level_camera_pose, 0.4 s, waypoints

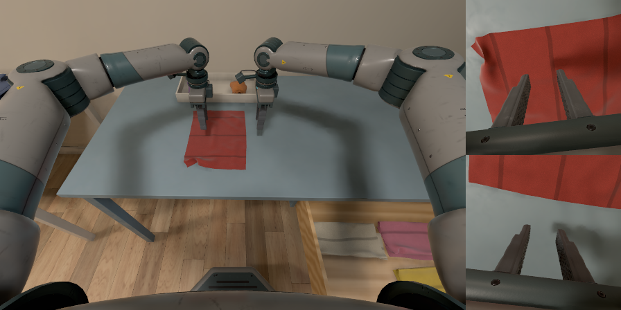R 106 509 559, 0 100 0, 0 0 100, 42. L -114 510 559, -1 100 0, 0 0 100, 44. Base. Head 0 52. Camera 1431, 0 79 61, 100 0 0
R526627390500600500500500600042 L472628390499600500500500600044 B500500500 E500500

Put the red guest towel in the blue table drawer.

L471627389 B565538500
